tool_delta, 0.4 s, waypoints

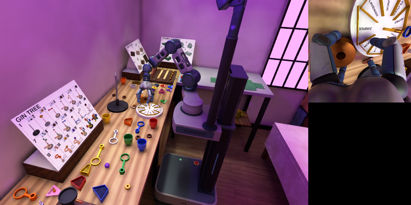R -49 757 1301, -7 92 -38, -81 -27 -51, 110, tips 0 -77 157, 52 0 159, 0 53 160, -79 0 158. Base. Camera 802, 2 51 86, 100 -4 0

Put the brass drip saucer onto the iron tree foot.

R501501498500500500517t500503501i519500499m500519499r506501501 B500500500
